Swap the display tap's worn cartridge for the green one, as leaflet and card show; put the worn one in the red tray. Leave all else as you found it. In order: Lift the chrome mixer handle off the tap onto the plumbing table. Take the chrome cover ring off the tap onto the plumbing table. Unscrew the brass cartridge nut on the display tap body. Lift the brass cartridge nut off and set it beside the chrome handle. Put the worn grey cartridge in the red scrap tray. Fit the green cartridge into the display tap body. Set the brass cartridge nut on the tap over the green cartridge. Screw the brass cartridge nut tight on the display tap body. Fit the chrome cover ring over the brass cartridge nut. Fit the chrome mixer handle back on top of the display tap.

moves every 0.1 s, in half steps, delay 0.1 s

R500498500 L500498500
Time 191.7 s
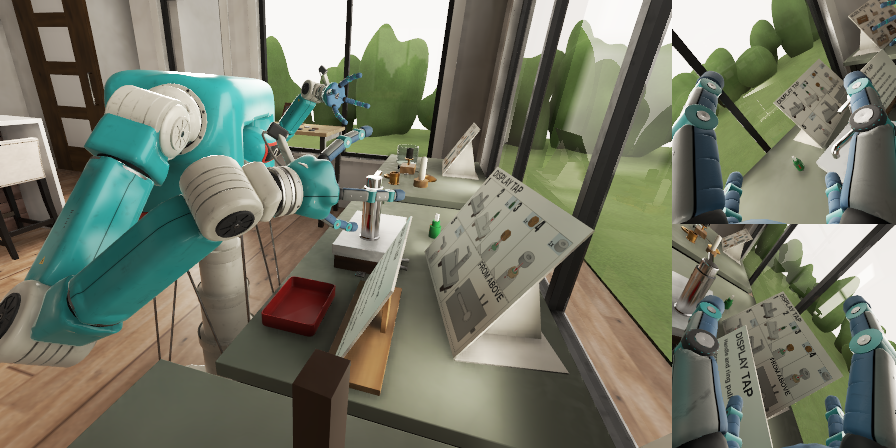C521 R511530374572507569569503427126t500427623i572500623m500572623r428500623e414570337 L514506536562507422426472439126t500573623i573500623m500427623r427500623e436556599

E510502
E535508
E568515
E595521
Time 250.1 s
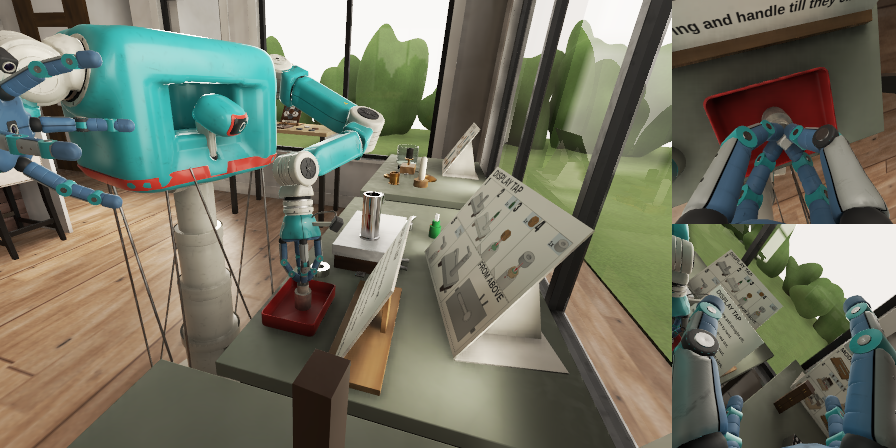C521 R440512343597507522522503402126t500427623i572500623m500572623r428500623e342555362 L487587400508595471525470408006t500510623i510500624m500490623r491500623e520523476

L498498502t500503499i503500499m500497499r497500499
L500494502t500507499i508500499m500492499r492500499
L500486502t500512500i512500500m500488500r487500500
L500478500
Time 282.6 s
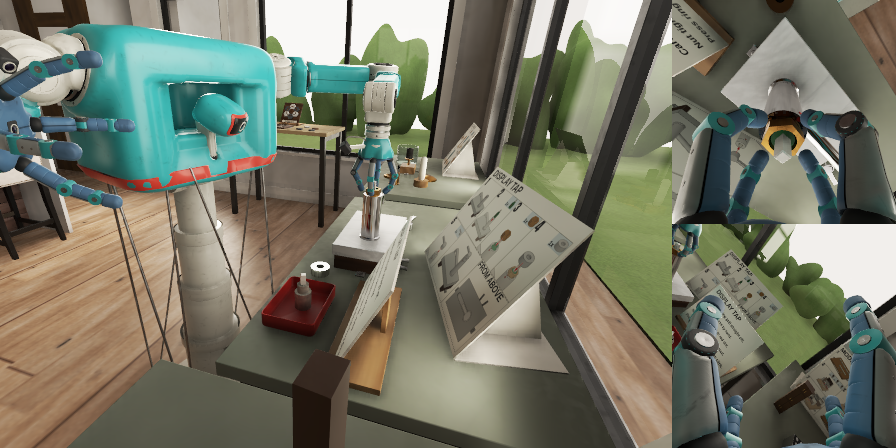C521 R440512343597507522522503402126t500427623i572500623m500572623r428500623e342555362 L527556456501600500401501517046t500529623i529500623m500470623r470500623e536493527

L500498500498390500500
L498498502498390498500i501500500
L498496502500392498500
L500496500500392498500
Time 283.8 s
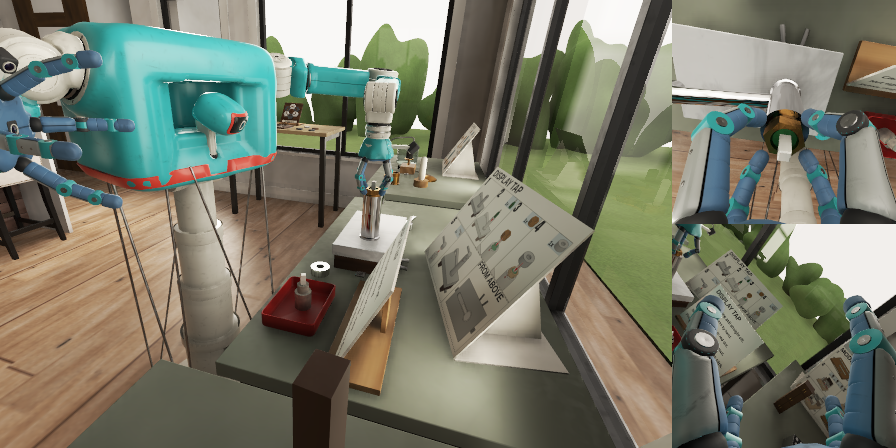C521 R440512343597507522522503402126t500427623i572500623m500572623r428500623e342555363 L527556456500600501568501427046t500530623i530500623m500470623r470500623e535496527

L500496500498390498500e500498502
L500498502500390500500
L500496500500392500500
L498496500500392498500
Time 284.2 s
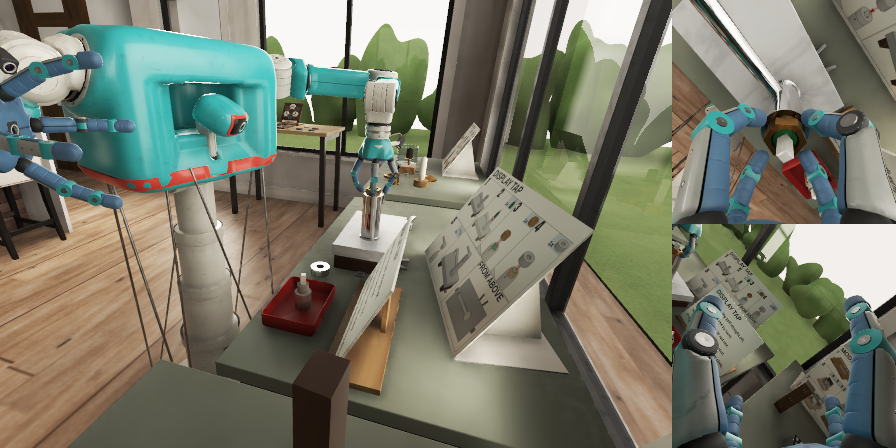C521 R440512343597507522522503402126t500427623i572500623m500572623r428500623e342555362 L527556456500600500600500501046t500530623i530500623m500470623r470500623e535497528

L498498502500396498500t500496500i497500500m500504500r504500500
L498498500498422498500t500489500i489500500m500511500r511500500
L500498500498452500500t500491497i487500496m500513496r513500496
L500498500500476500500t500498500i498500500m500502500r502500500
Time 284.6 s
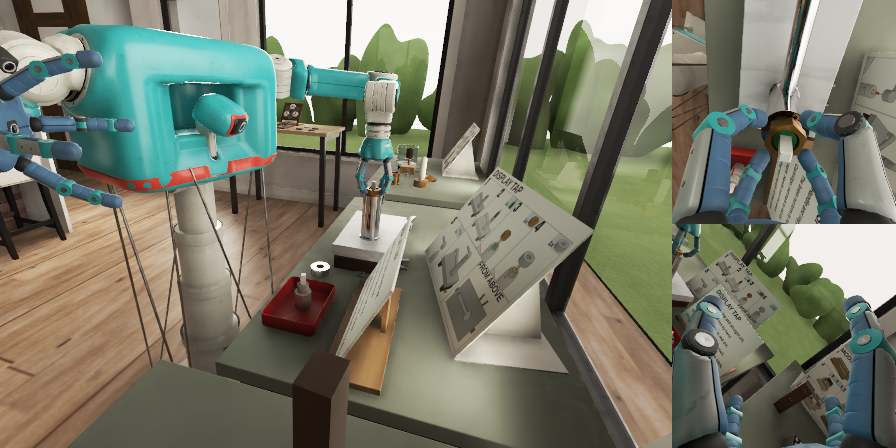C521 R440512343597507522522503402126t500427623i572500623m500572623r428500623e342555362 L527556456500600500574500567040t500526623i527500623m500473623r473500623e535498528

L498498500500496500500t500499500i499500500m500501500r502500499
L498496500500516500500t500484493i479500490m500521490r523500489
L498498502500536500500t500471483i463500475m500537475r538500474
L498498500500566500500t500474484i465500476m500534476r537500475
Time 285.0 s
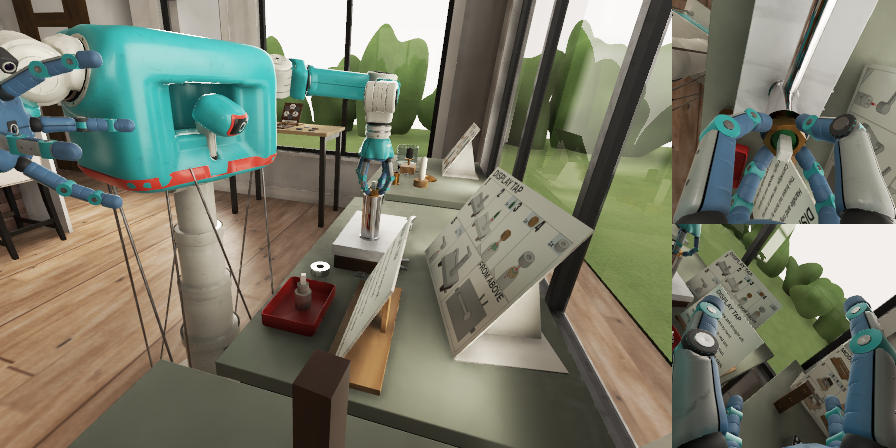C521 R440512343597507522522503402126t500427623i572500623m500572623r428500623e342555362 L527556456500600500573500568029t500521622i522500622m500479622r477500623e535498528

L498496500502594502500t500475485i467500477m500533477r535500476e501490496
L498496500502606502500i466500477m500534477r536500476
L498496500500608502500t500473483i464500474m500536474r538500473
L498496500500608500500t500470480i461500469m500539469r541500468
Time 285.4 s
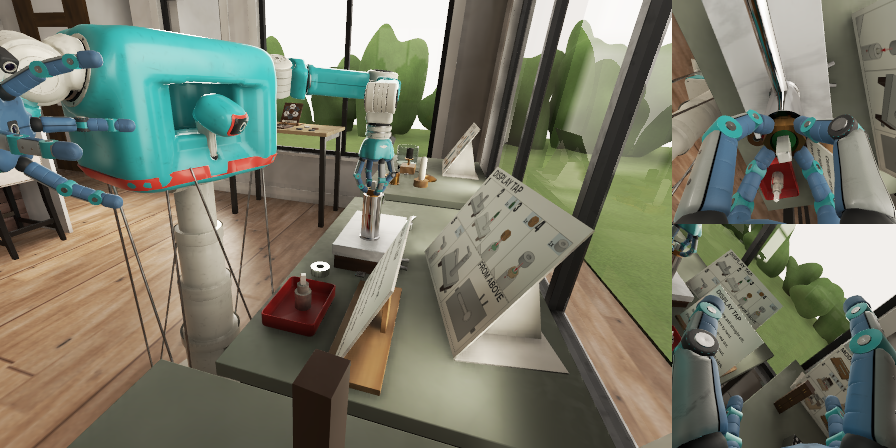C521 R440512342597507522522503402126t500427623i572500623m500572623r428500623e342555362 L527556456500600501599500515028t500521622i521500622m500479622r478500622e535497528

L498496500500608500500t500468477i458500464m500542464r543500463
L496496501502608502500t500467476i458500463m500542463r544500462
L496496501502608502500r543500462
L496496503500606502500
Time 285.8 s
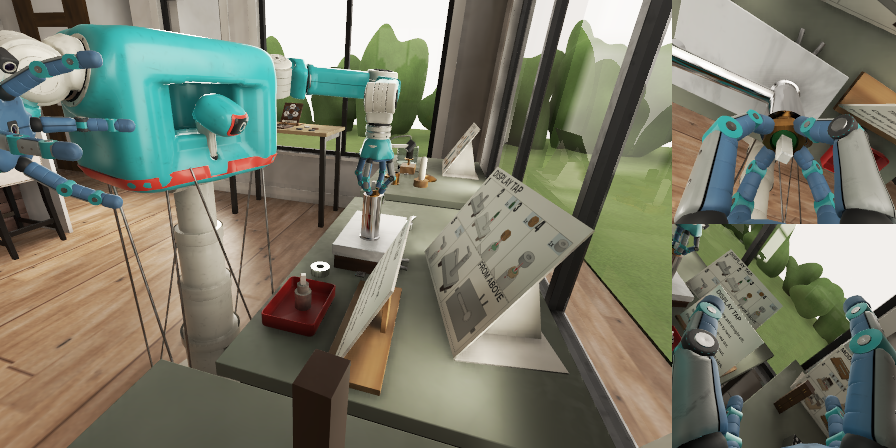C521 R440512343597507522522503402126t500427623i572500623m500572623r428500623e342555362 L527556456500600501578500438027t500521622i521500622m500480621r479500622e536496527

L496496503500608500500
L496496503502608500500e500492500
Re500500500 L496496503502608502500
L496496503502608502500e501490496
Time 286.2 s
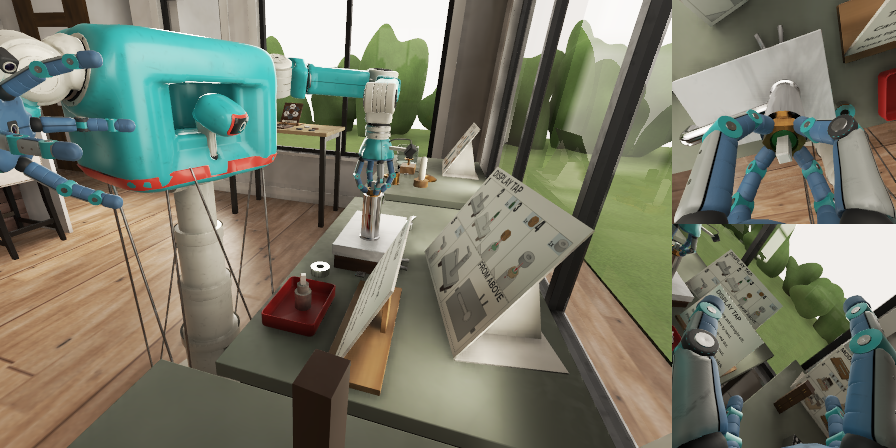C521 R440512342597507522522503402126t500427623i572500623m500572623r428500623e342555363 L527556456501600500508500400027t500520622i521500622m500480621r479500622e535496528

Re501504496 L496496503502608502500
L496496503502608502500
L496496503500606500500
L496496503500608500500
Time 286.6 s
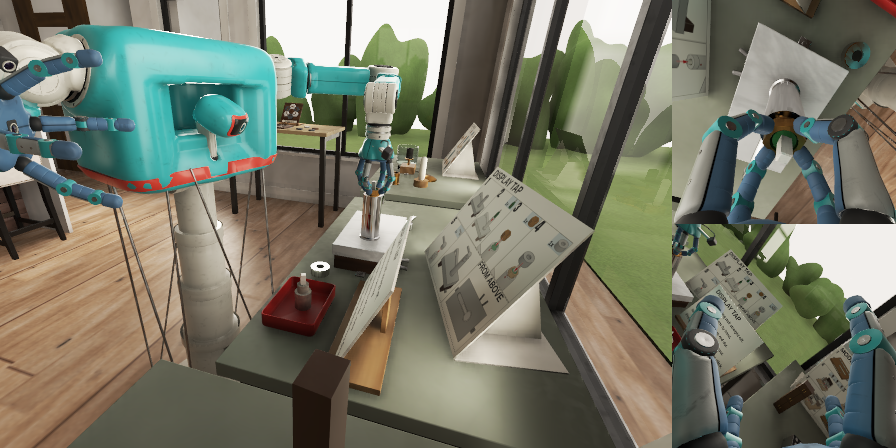C521 R440512342597507522522503402126t500427623i572500623m500572623r428500623e342555362 L527556456500600500433500426027t500520622i521500622m500479621r479500622e536494527

L498496502502608500500
L498496502502608500500
L498496502502608500500
L498496502502608502500
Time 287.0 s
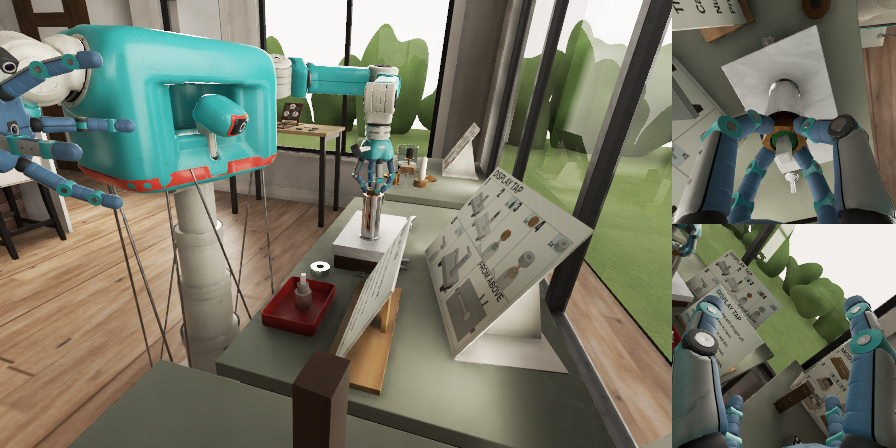C521 R440512342597507522522503402126t500427623i572500623m500572623r428500623e342556362 L527556456501600500400501499027t500520622i521500622m500479622r479500622e536494527

L498496502502608502500
L498496502500608500500
L498496502500604500500
L498496502502582500500
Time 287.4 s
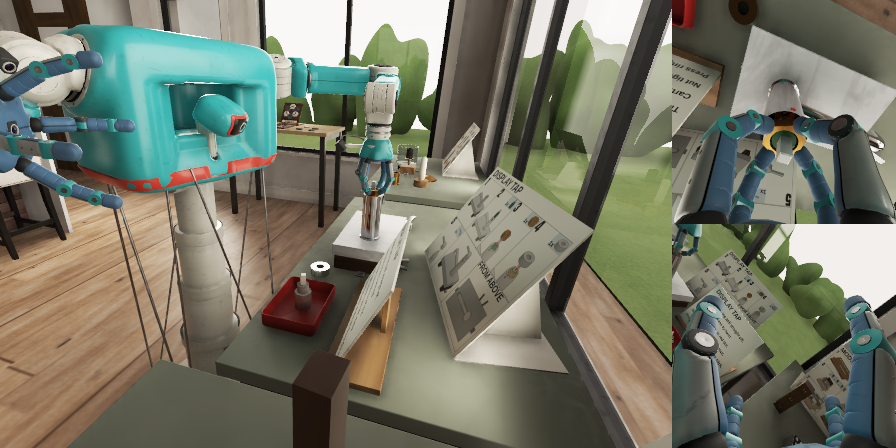C521 R440512342597507522522503402126t500427623i572500623m500572623r428500623e342556362 L527556456500600499438501579027t500520622i521500622m500479621r479500622e536493528

L498496502502554500500
L498496502500528500500
hold
hold
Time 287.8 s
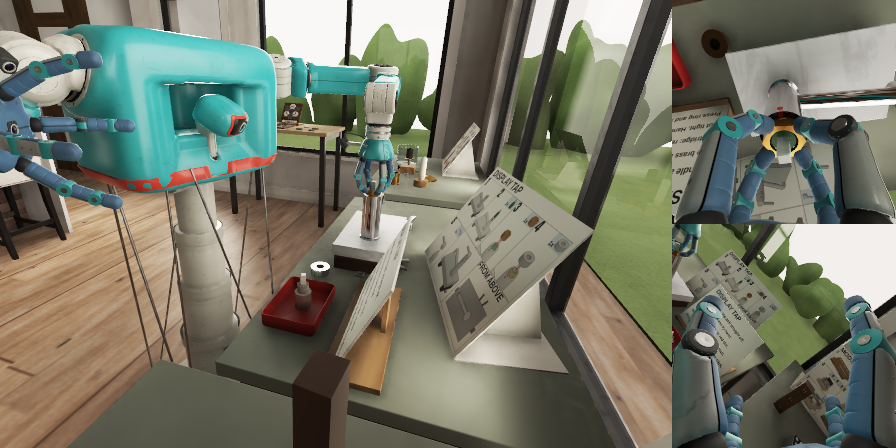C521 R440512342597507522522503402126t500427623i572500623m500572623r428500623e342555362 L527557456500600500469500595027t500520622i521500621m500479621r479500622e536493528

Lt500474484i465500475m500535475r536500475
Lt500490496i486500494m500514494r515500494
Lt500501500i501500500m500499500r499500500
L498496502500496500500t500502500i502500500m500498500r498500500
L498496500500486500500t500503500i503500500m500498500r498500500
L498496500500472500500t500504500i503500500m500497500r497500500
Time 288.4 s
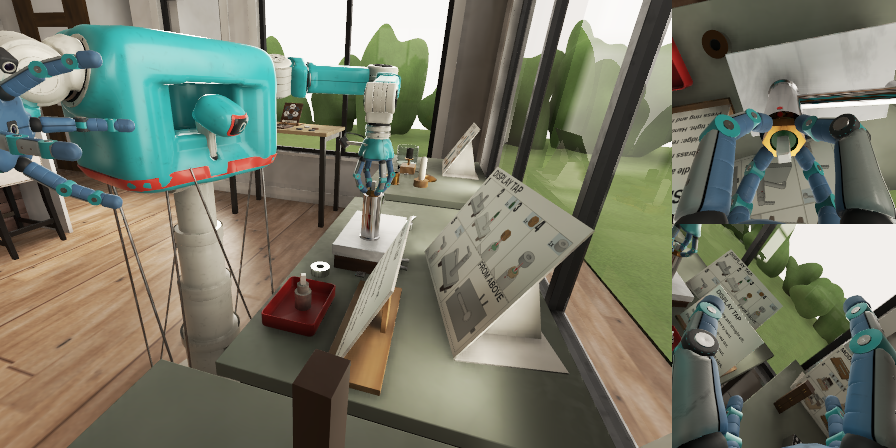C521 R440512342597507522522503402126t500427623i572500623m500572623r428500623e342555362 L527556456500600500467500594033t500523622i523500622m500476622r476500623e536493528

L500498500500440498500t500506500i505500500m500495500r495500500
L500498500500410498500i505500501m500494500e500498502
L498498500500396498500t500503501
L498498500498394498500m500498501
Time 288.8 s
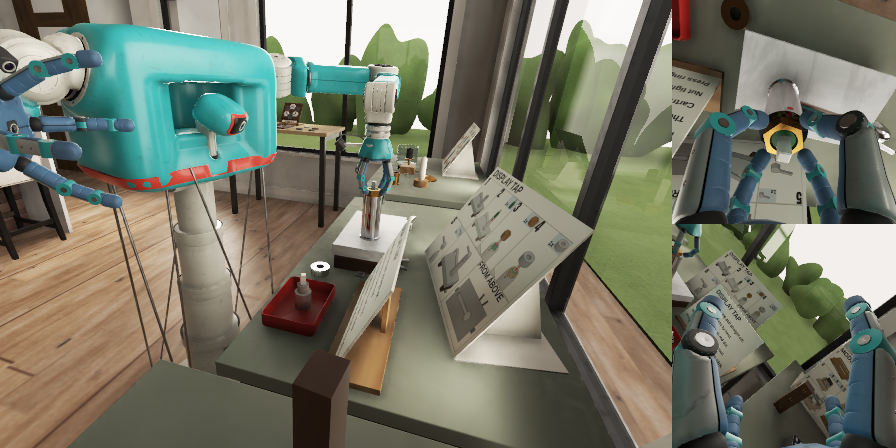C521 R440512343597507522522503402126t500427623i572500623m500572623r428500623e342555363 L527556456501600500418500557045t500529622i528500623m500471622r471500623e536493527

L500498502498394498500
L500496502498394500500e500498498
L498496500500394500500
L498496500500394498500
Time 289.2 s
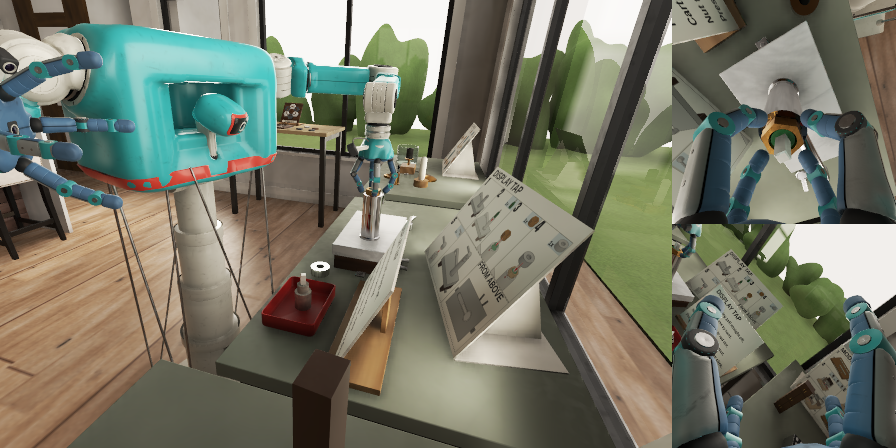C521 R440512343597507522522503402126t500427623i572500623m500572623r428500623e342556362 L527556456500600500402500480046t500529623i529500623m500470623r471500623e536494527

L500498500498394498500
L500498500498394498500
L500498500500392498500
L498498500500392500500
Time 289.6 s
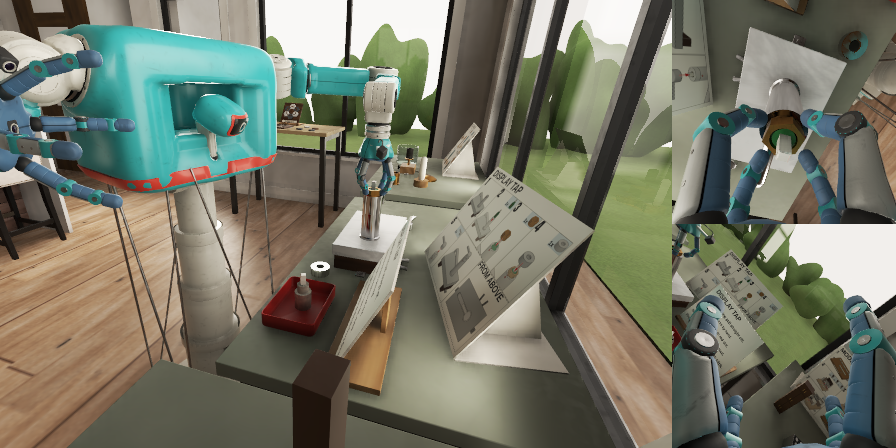C521 R440512343597507522522503402126t500427623i572500623m500572623r428500623e342555362 L527556456501600500438501421045t500529623i529500623m500470623r471500623e536495527

L498498500498394500500e500496498
L498498502498394498500
L500496502500394498500
L500498500500394500500
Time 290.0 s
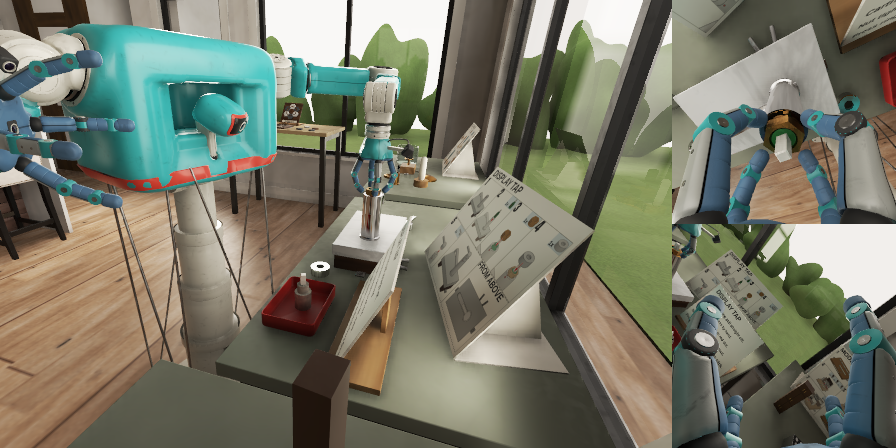C521 R440512343597507522522503402126t500427623i572500623m500572623r428500623e342555362 L527556456500600500515500401045t500529623i529500623m500470623r471500623e536494527

L500498500500394498500
L498498500500394498500
L498496500500394498500
L498498500500394498500
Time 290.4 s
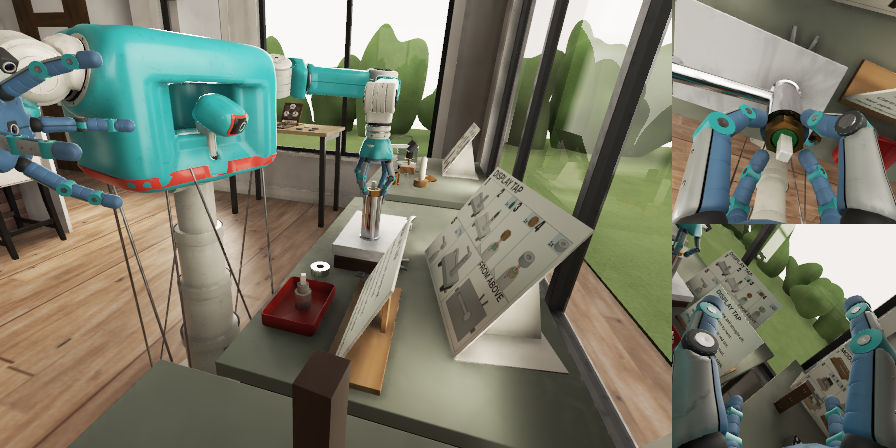C521 R440512343597507522522503402126t500427623i572500623m500572623r428500623e342555362 L527556456500600501582500443045t500529623i529500623m500470623r471500623e536496527

L498498500498394500500
L498498500498398500500t500495500i496500500m500505500r504500500e500498500
L500498502500422498500i490500500m500511500r511500500
L500496500500452498500t500494500m500508500r510500500
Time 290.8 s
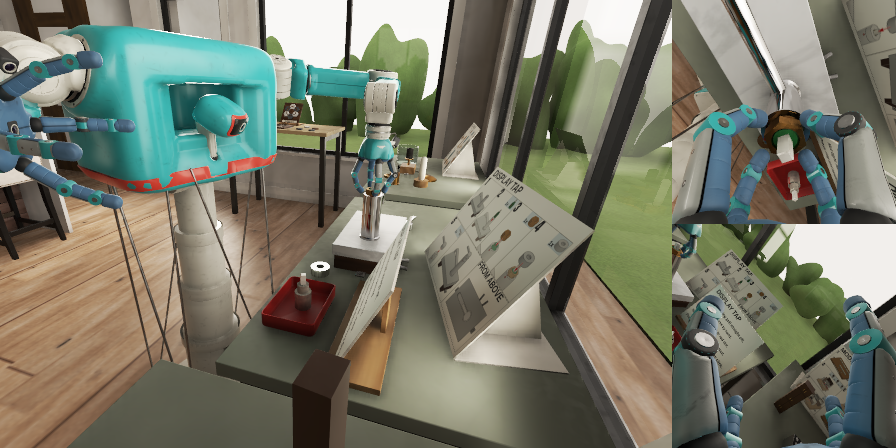C521 R440512343597507522522503402126t500427623i572500623m500572623r428500623e342556362 L527556456500600500599500516042t500527623i528500623m500472623r472500623e535497528

L500496500500478500500t500494500i495500500m500506500r505500500
Lt500498499m500503499
Lt500485493i479500489m500523489r521500489
L498498500500500500500t500473483i463500473m500538472r538500473
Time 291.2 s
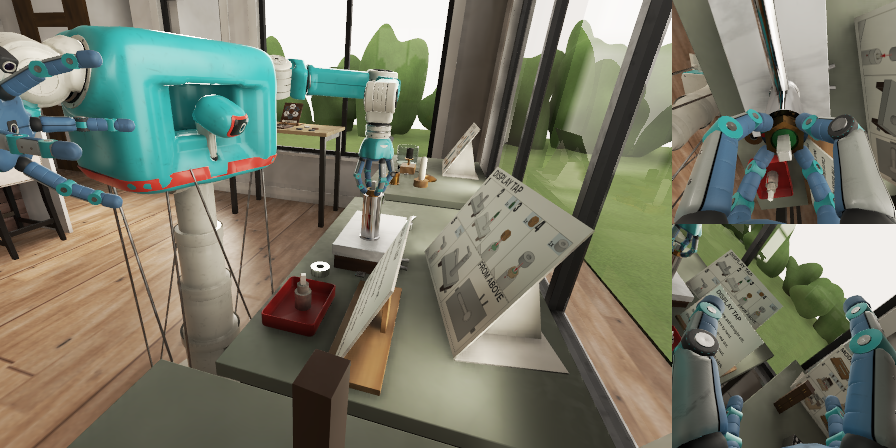C521 R440512343597507522522503402126t500427623i572500623m500572623r428500623e342556362 L527556456500600500595500530033t500524624i523500624m500477624r477500624e536497528

Lt500466475i456500460m500545459r544500460
L498496500500502500500i457500460m500544459r544500460
L498496500500516500500i457500461
L498496500500536500500
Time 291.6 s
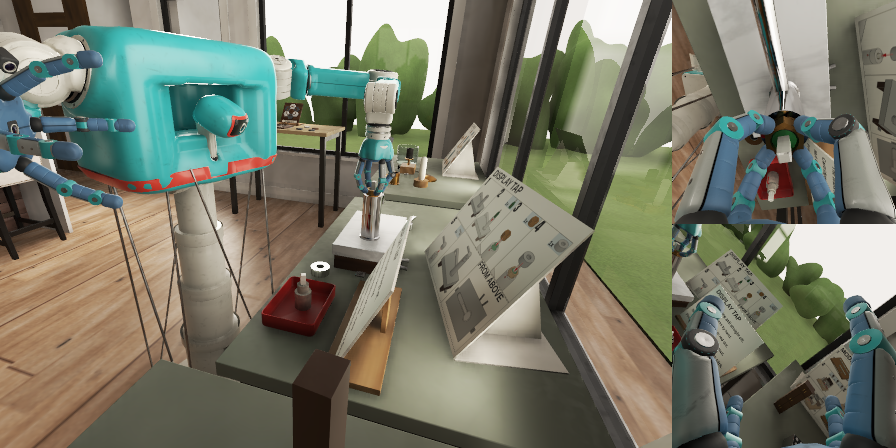C521 R440512343597507522522503402126t500427623i572500623m500572623r428500623e342556362 L527556456500600500596500528028t500521622i520500622m500479622r479500622e536497527

L498496500500568500500
L498496500500598500500
L498496500500610502500
L498496500502612502500
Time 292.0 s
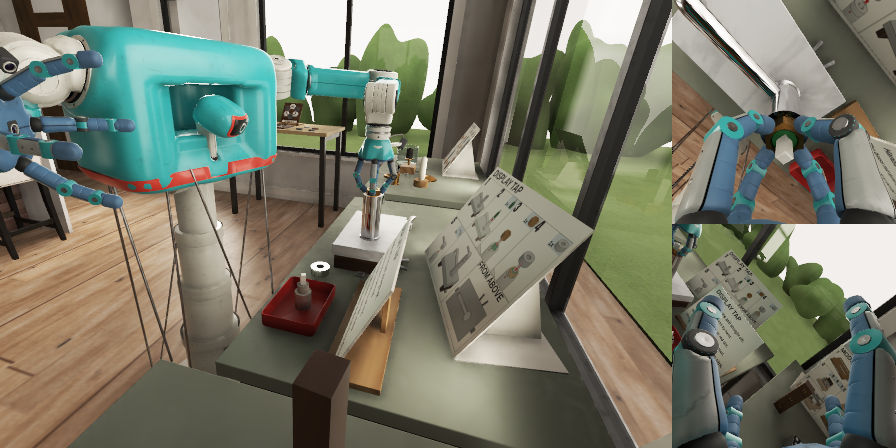C521 R440512343597507522522503402126t500427623i572500623m500572623r428500623e342556362 L527556456500600500596500471028t500521622i520500622m500479622r479500622e536497528

L498496500502614500500
L498496500500614500500
L498496500500612502500
L498496500500612502500e500490500
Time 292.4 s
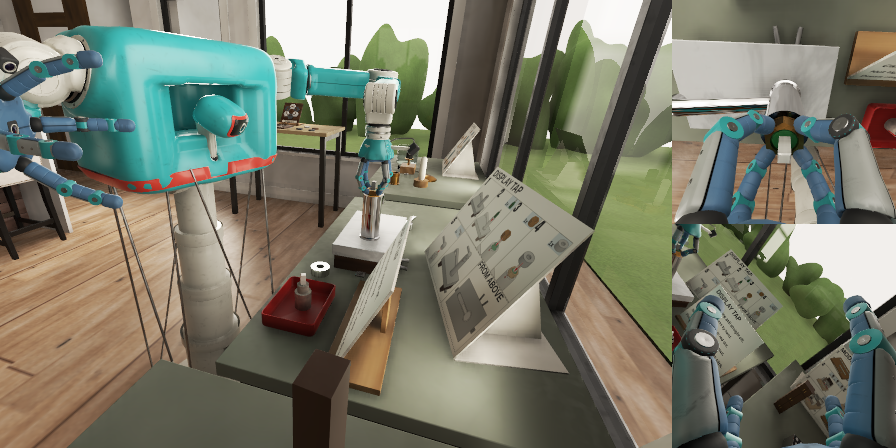C521 R440512343597507522522503402126t500427623i572500623m500572623r428500623e342556362 L527557456500600500531500405028t500521622i520500622m500479622r479500622e536496527

L498496500502614502500
L496496501502614500500
L496496501500612500500
L496496501500612502500
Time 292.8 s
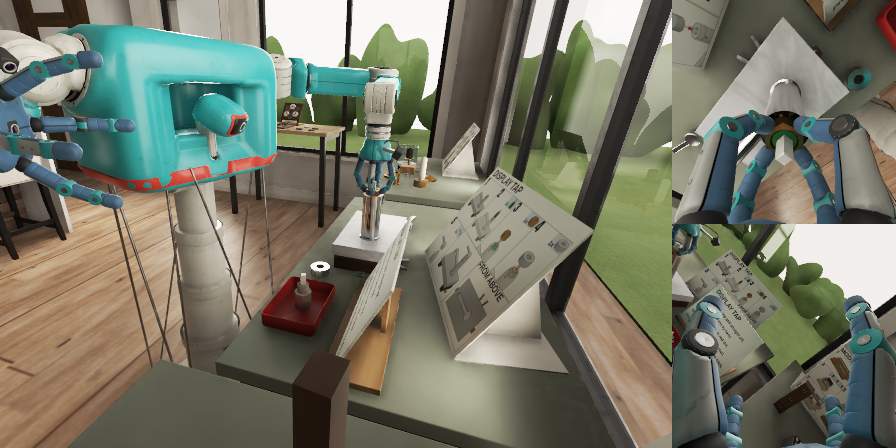C521 R440512343597507522522503402126t500427623i572500623m500572623r428500623e342555362 L527557456501600500457501410028t500521622i520500622m500479622r479500622e536495527

L496496501502614502500
L496496501502610502500
L496496501500588500500
L496496503500564500500
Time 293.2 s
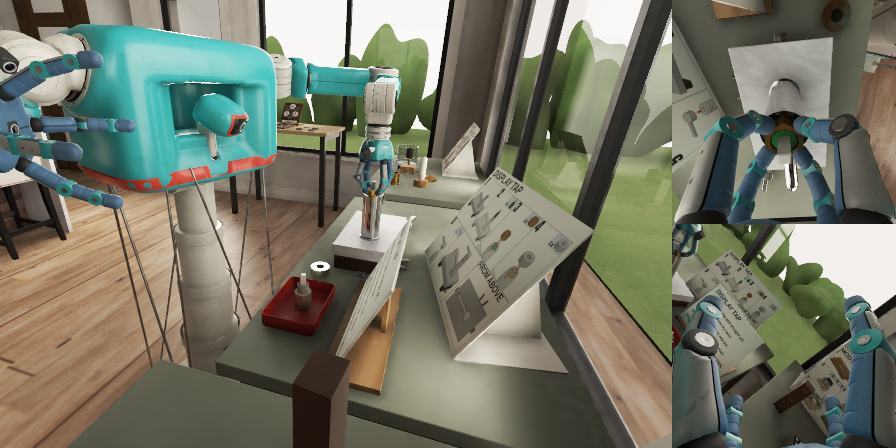C521 R440512342597507522522503402126t500427623i572500623m500572623r428500623e342555362 L527557456500600500405500469028t500521622i520500622m500479622r479500622e536495527

L496496503502554500500
L496496501502552502500
L496496503500554502500
L496496503500554500500e500490500
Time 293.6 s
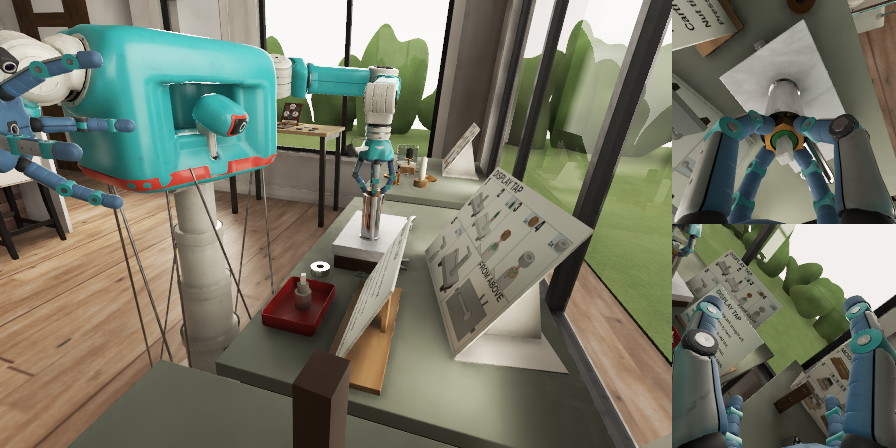C521 R440512342597507522522503402126t500427623i572500623m500572623r428500623e342555362 L527557456500600500401500516028t500521622i520500622m500479622r479500622e536494528

L496496503502552500500
L496496503502552500500
L496496503500554500500
L496496503500554500500
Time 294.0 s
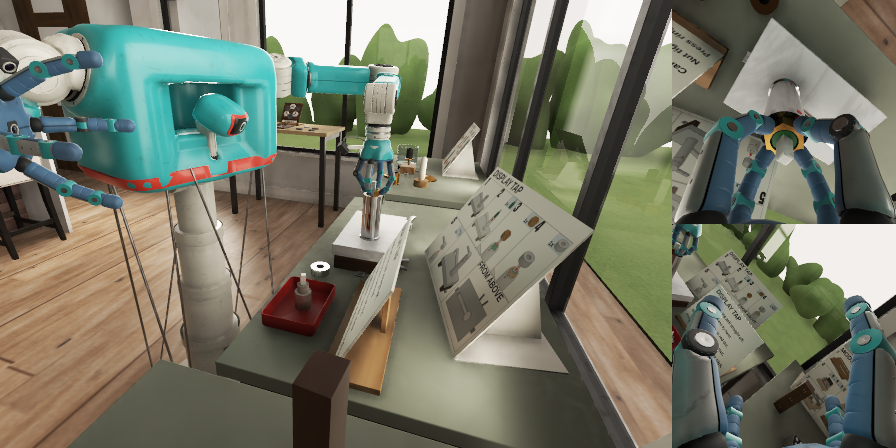C521 R440512342597507522522503402126t500427623i572500623m500572623r428500623e342555362 L527557456500600500412501548029t500521622i520500622m500479622r479500622e536493527

L496496503502554500500
L498496502502552500500
L498496502500540500500
L498498502500488500500
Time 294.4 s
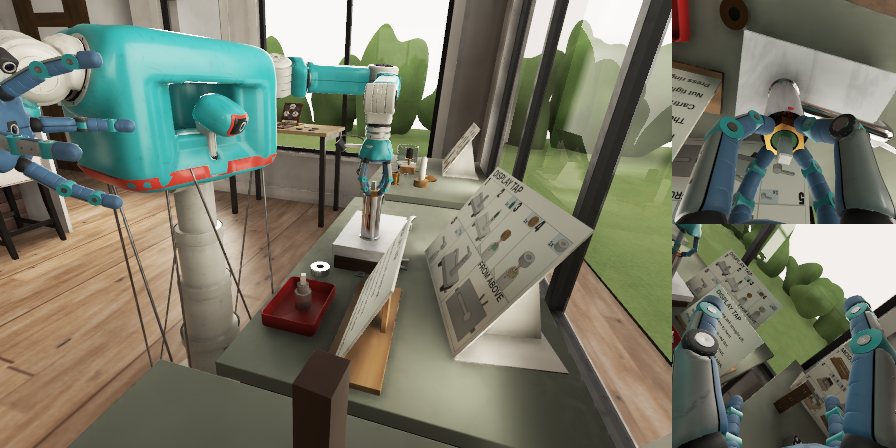C521 R440512342597507522522503402126t500427623i572500623m500572623r428500623e342555362 L527557456500600500435501576029t500522622i520500622m500479623r480500622e536493527

hold
hold
hold
hold
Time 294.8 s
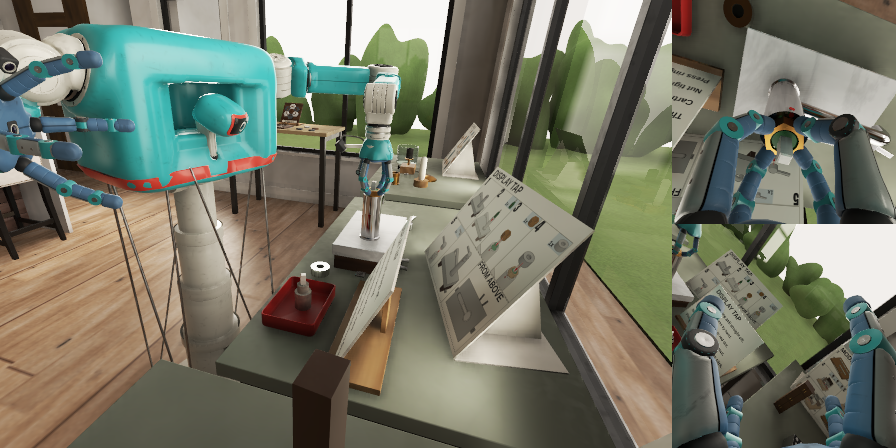C521 R440512342597507522522503402126t500427623i572500623m500572623r428500623e342555362 L527557456500600500429501570028t500521622i520500622m500479622r479500622e536493527

L498496500t500478487i468499478m500534477r533499477
Lt500494498i491500497m500510497r509500497
Lt500501500i501500500m500499500r499500500
L498494502t500502500i502500500m500498500r498500500
L498484502t500503500i503500500m500497500r498500500
L498474500t500505500i505500500m500495500r495500500
